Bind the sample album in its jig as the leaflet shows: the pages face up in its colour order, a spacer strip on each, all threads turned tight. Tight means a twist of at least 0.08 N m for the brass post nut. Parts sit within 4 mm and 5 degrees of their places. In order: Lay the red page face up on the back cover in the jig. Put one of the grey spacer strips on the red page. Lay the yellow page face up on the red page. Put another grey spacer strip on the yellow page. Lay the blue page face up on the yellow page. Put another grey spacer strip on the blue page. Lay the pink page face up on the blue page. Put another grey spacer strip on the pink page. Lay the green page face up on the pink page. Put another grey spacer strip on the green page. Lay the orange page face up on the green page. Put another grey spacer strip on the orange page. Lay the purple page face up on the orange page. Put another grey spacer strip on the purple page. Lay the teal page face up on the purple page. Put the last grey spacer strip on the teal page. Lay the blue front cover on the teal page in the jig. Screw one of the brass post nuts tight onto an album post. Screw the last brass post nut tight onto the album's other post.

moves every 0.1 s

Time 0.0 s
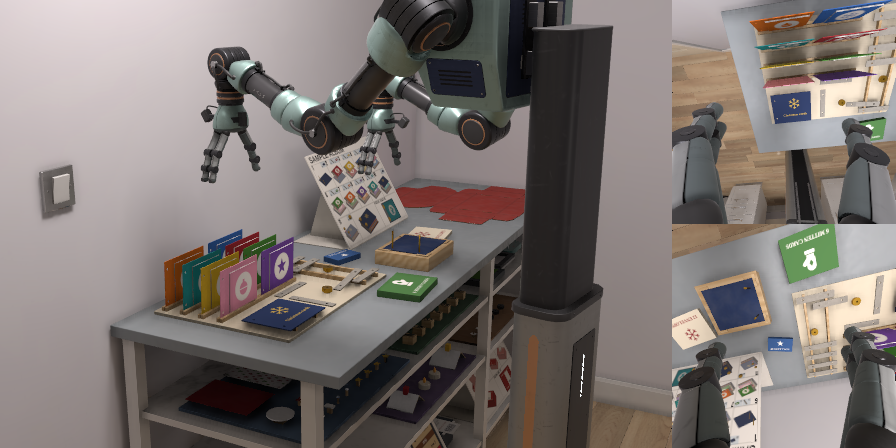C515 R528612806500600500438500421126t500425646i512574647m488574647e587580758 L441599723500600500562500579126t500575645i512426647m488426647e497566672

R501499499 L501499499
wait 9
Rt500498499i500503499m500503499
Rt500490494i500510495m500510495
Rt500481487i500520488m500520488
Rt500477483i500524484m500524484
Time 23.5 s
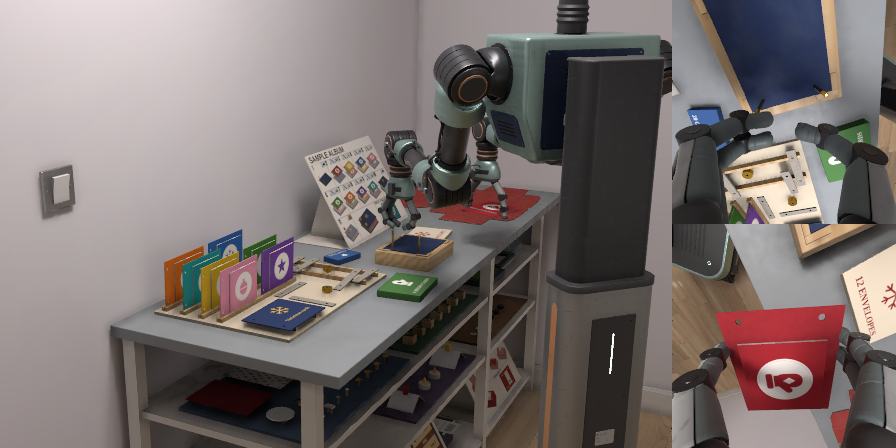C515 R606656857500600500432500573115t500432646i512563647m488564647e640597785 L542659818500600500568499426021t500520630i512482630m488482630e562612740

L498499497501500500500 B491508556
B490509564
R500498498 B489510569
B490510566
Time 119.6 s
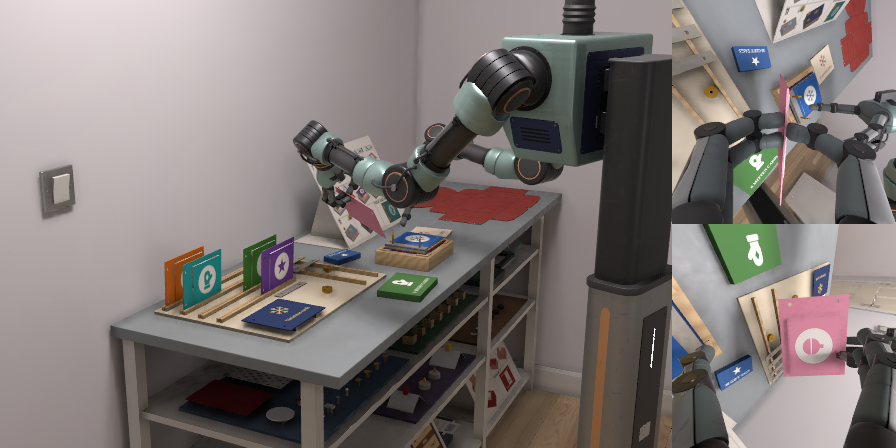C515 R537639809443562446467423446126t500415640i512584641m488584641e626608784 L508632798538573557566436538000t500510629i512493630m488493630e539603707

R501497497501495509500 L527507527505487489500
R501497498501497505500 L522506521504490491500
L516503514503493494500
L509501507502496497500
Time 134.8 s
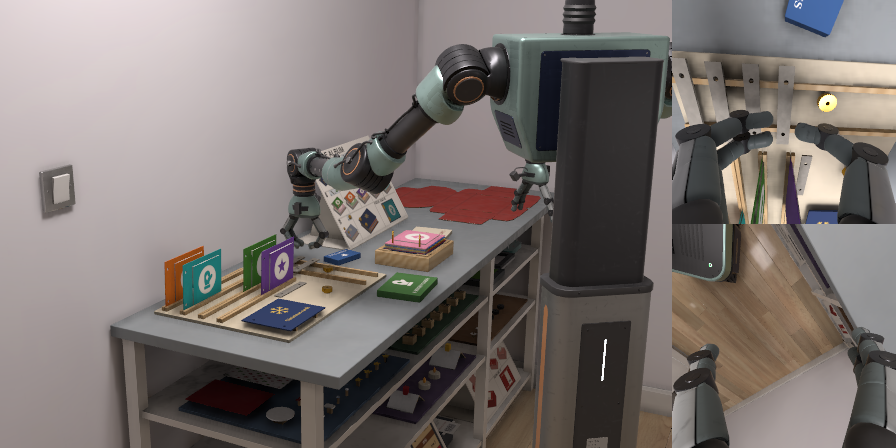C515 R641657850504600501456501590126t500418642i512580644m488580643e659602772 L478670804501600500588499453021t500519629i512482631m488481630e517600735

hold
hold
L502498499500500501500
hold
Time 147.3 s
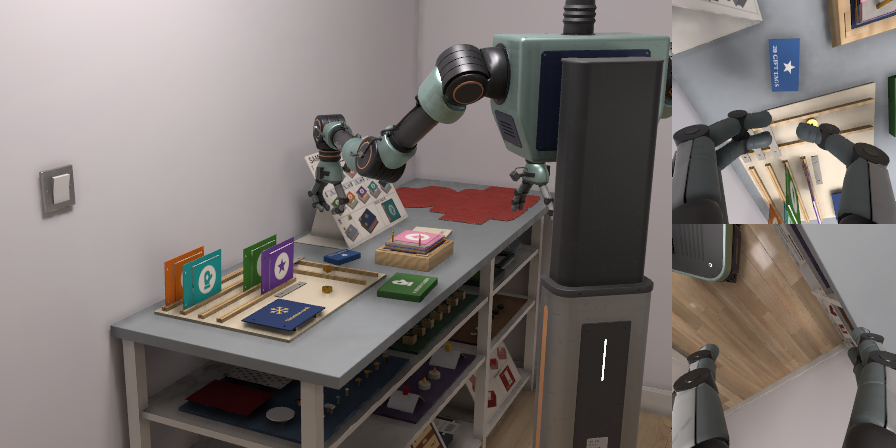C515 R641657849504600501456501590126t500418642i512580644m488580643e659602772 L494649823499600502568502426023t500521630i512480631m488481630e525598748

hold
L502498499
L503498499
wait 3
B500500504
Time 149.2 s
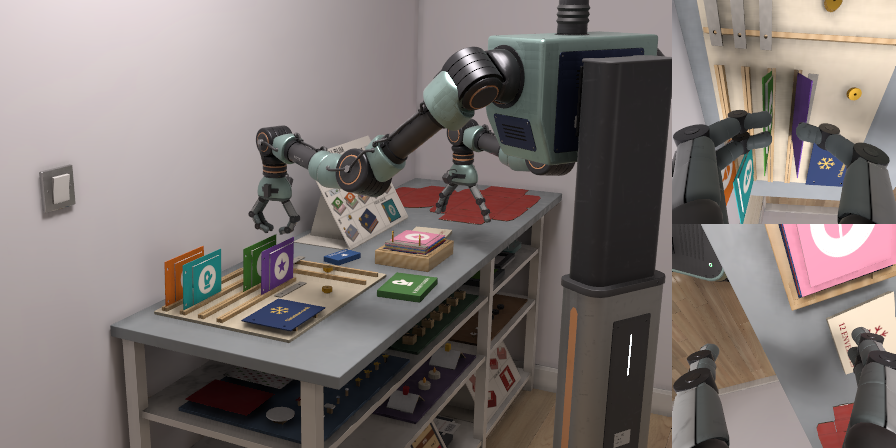C515 R589656847504600502428501570126t500418642i512580644m488580643e633602780 L460649773498600501588502453023t500521630i512480631m488481630e515598713

hold
hold
hold
hold
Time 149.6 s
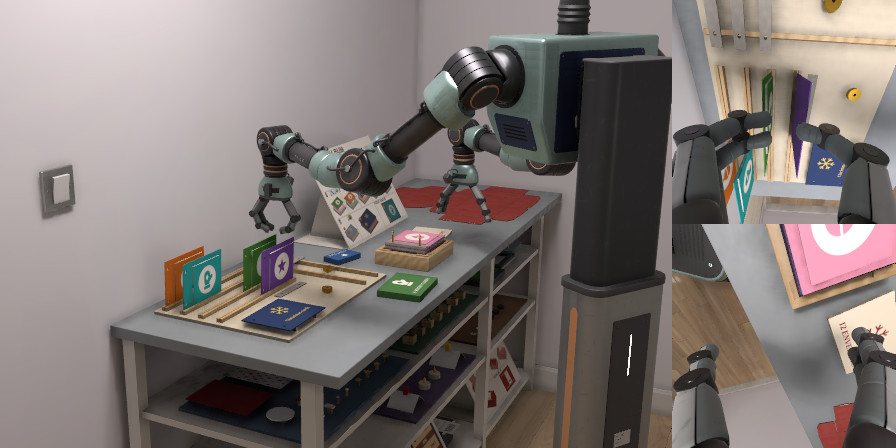C515 R590656847503600502428501570126t500418642i512580644m488580643e633602780 L461649773498600501588502453023t500521630i512480631m488481630e515598713

hold
hold
L494502504t500498499i500501499
L486507508t500496498i500502499m500501500
L486512508500500501500t500496500i500503500m500503501
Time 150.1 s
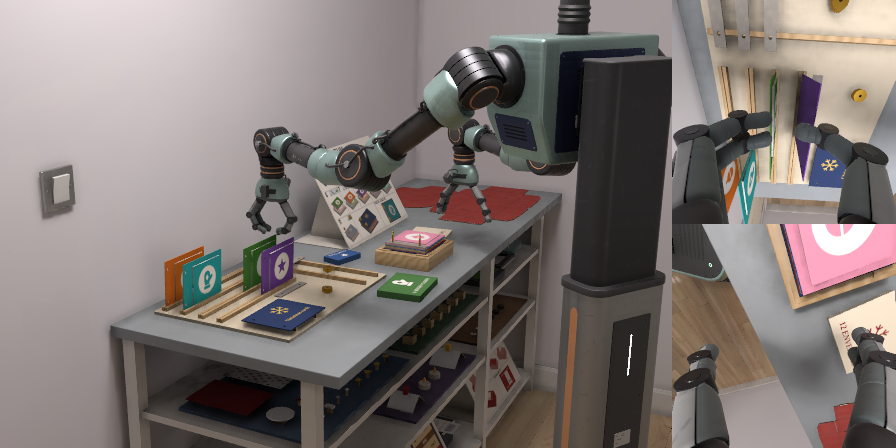C515 R590656847503600502429501570126t500418642i512580644m488580643e633602780 L458651775498600501588502453021t500519629i512481630m488481630e514595716

L491515505t500499500i500501500m500501500
L497516502t500498499i500502499m500502499
L500514501t500501500i500501500m500501500
L501509499t500499500i500502500m500502500
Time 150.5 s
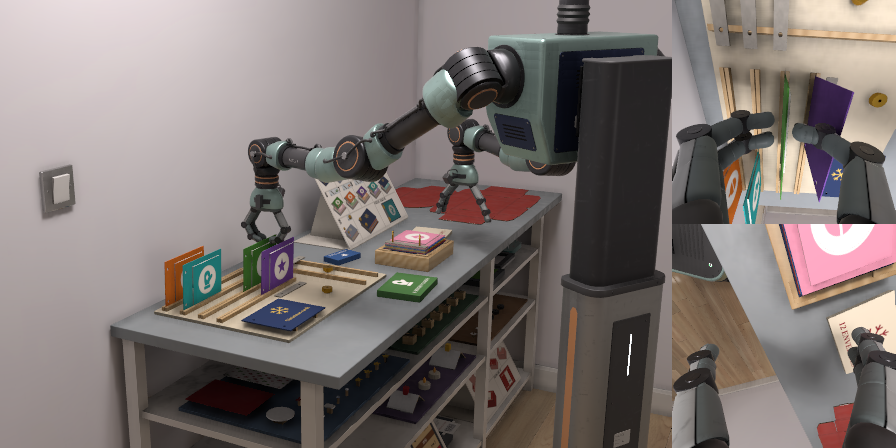C515 R590657847503600502429501570126t500418642i512580644m488580643e633602780 L455658777498600501588503453017t500517628i512483630m488483630e513591720

Lt500500501i500502501
Lt500499500i500501500m500501500
L502498499t500497499i500502499m500502499
Lt500496498i500503499m500503499
Lt500496501i500504501m500504501
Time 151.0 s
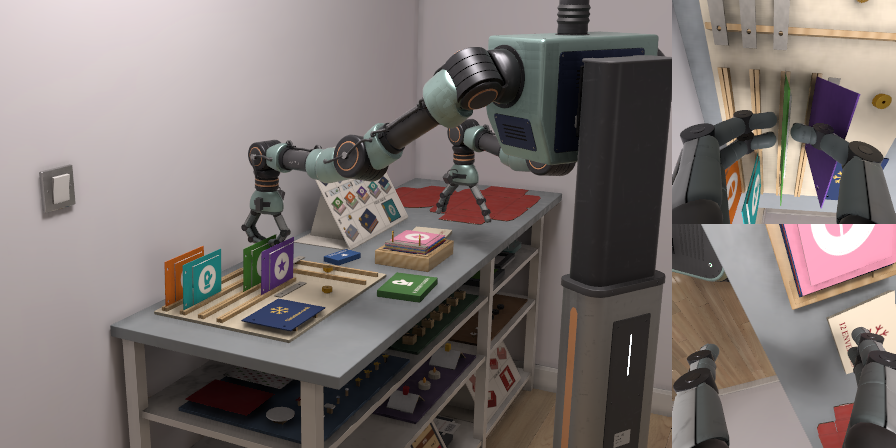C515 R590657847503600502428501570126t500418642i512580644m488580643e633602780 L455659777497600501588503453013t500515628i512485630m488485630e513591720

Li500504501m500504501
Lt500498502i500504501m500504501
Lt500497500i500505500m500505500
Lt500496500i500505500m500505500
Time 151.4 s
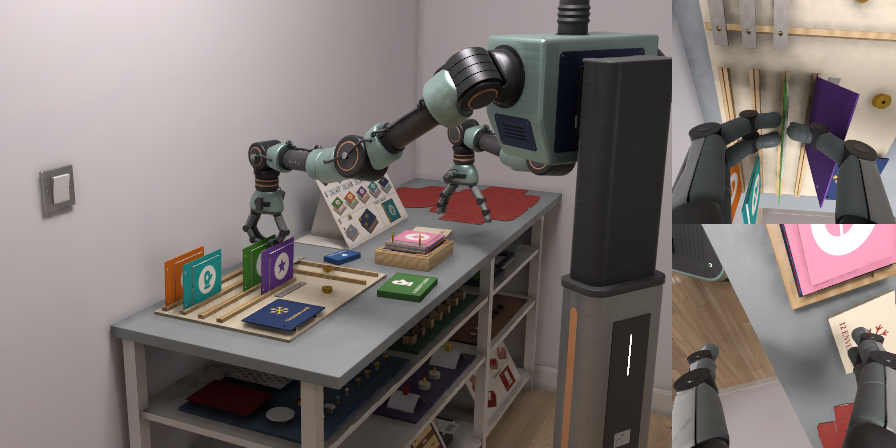C515 R590656847503600502429501570126t500418642i512580644m488580643e633602780 L455659777497600501588503453005t500512630i512490631m488489631e513591720

Lt500496500i500505500m500505500
Lt500500499i500501499m500501499
Lt500498497i500502498m500502498
Lt500495495i500504496m500504496
Lt500494496i500504497m500504497
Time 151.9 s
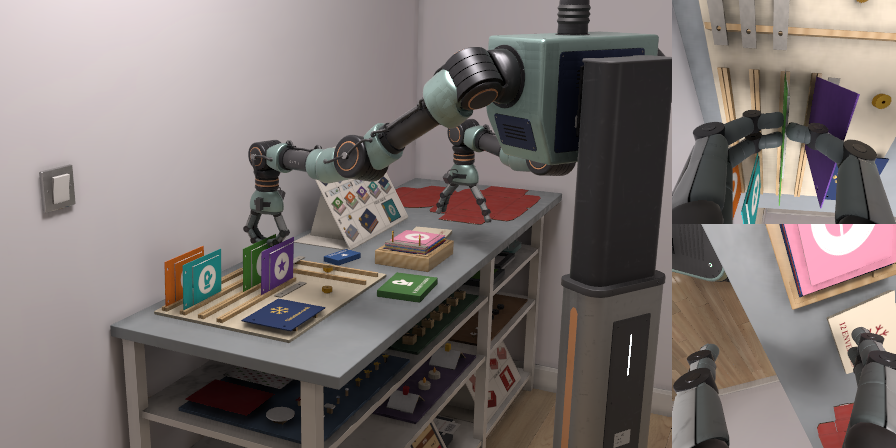C515 R590657847503600502429501570126t500418642i512580644m488580643e633602780 L455659777497600501588503453000t500510628i512493630m488493630e513591720

Lt500494497i500504498m500504498
hold
hold
Li500505498
Lm500505498
L501498499
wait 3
R500497498501497503500t500497497i500504497m500504497 L502486498
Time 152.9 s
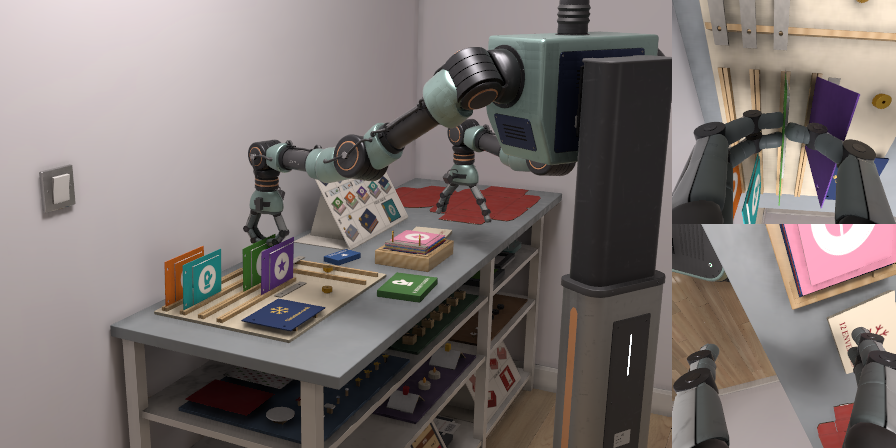C515 R590657847503600502429501570126t500418642i512580644m488580643e633602780 L455659777497600501588503453000t500510629i512493630m488493630e513591720

R498495496501493505500 L503472498501500501500
R496493494502489508500t500497498m500504498 L503458498502500503500
R494492492502486511500 L505449497503500504500
R493491492503484512500 L505443497503500505500
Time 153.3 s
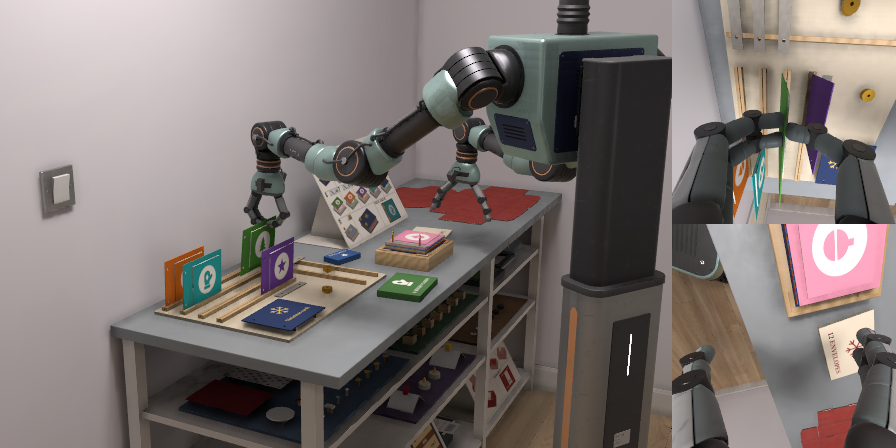C515 R587654845492600504420491559126t500415640i512584641m488584640e635606776 L455643776494600504588507453000t500510629i512493630m488493630e513594715

R493491492503484512500 L507444499503500505500
R493491492502484512500 L514451510505497501500
R492491493502484512500 L524458521507493496500
R492491493503484512500 L533467530508490492500
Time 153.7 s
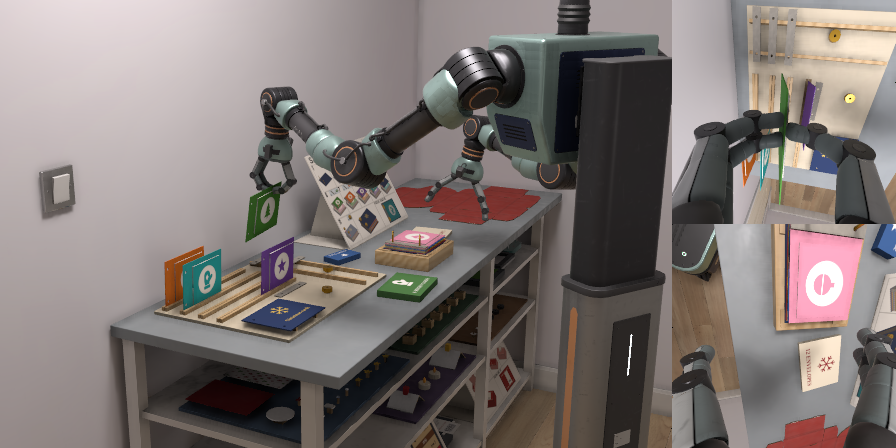C515 R584651843477597504412477541126t500415640i512584641m488584641e639610773 L459625779490599510589513456000t500510629i512493630m488493630e512593715

R493492493503484512500 L538476533508489491500
R493492492502484512500 L541485534509489489500
R493491492502484512500 L543493534509489488500
R492491492502484512500 L543501533509488487500
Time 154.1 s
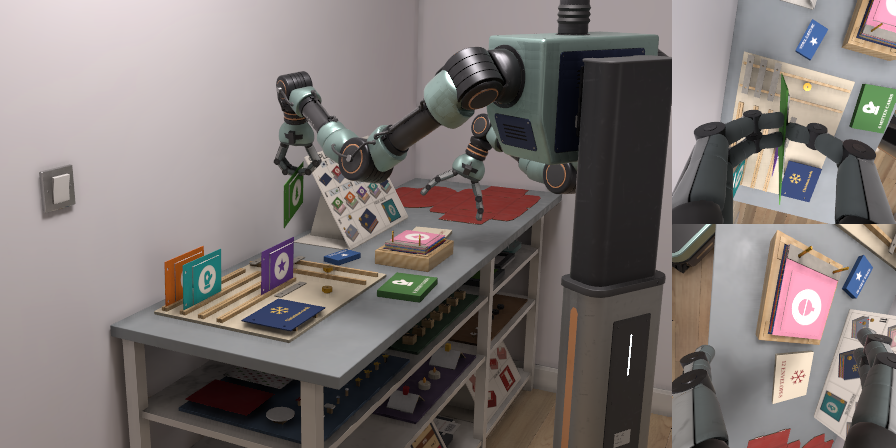C515 R580648840460592501410461519126t500415640i512584641m488584641e643612772 L475617793502598521596504472000t500510629i512493630m488493630e517593723

R492491493503483512500 L544505532508488486500
R492491493503483512500 L544507530507488486500
R492491493502484512500 L544505529506488486500
R492492493502484512500 L545504527505488485500
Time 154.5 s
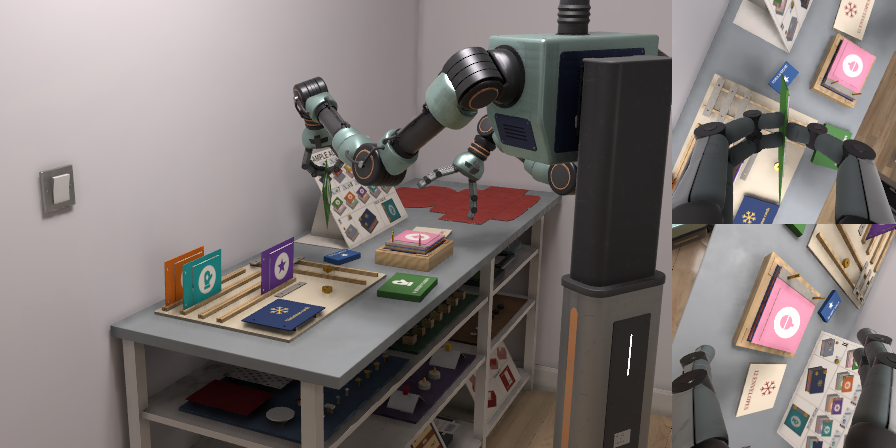C515 R575644836444583491417444494126t500415640i512584641m488584641e646613773 L495619808517593533598485491000t500510629i512493630m488493630e524597727

R492491493502484513500 L545502525505488484500
R492491493502484512500 L542500522504489484500
R492491493503484512500 L542500520502490484500
R491491492503484512500 L542502519501490483500
